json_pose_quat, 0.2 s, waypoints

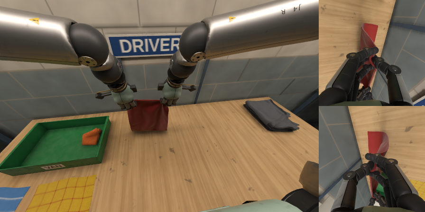R 534 -102 339, 41 9 -91, -91 3 -41, 0, tips 0 -2 143, 23 -6 142, 0 12 150, -23 -8 142. L 535 70 340, 41 -8 -91, 91 5 41, 0, tips 0 5 145, 23 6 143, 0 -10 149, -23 5 144. Base. Head -8 42. Camera 138 -12 670, 73 -10 -67, -14 -99 0
{"right": {"position": [0.534, -0.102, 0.339], "rotation": [0.181, -0.686, 0.695, -0.113], "gripper": 0.000, "thumb": [0.000, -0.002, 0.143], "index": [0.023, -0.006, 0.142], "middle": [0.000, 0.012, 0.150], "ring": [-0.023, -0.008, 0.142]}, "left": {"position": [0.535, 0.070, 0.340], "rotation": [0.181, 0.678, 0.703, 0.117], "gripper": 0.000, "thumb": [0.000, 0.005, 0.145], "index": [0.023, 0.006, 0.143], "middle": [0.000, -0.010, 0.149], "ring": [-0.023, 0.005, 0.144]}, "base": [0.000, 0.000, 0.000], "head": [-0.141, 0.734]}

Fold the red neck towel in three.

{"right": {"position": [0.534, -0.103, 0.339], "rotation": [0.180, -0.686, 0.695, -0.113], "thumb": [0.000, 0.012, 0.134], "middle": [0.000, -0.009, 0.142]}, "left": {"position": [0.535, 0.071, 0.340], "thumb": [0.000, -0.013, 0.134], "index": [0.023, 0.008, 0.142], "middle": [0.000, 0.007, 0.141], "ring": [-0.023, 0.009, 0.142]}}
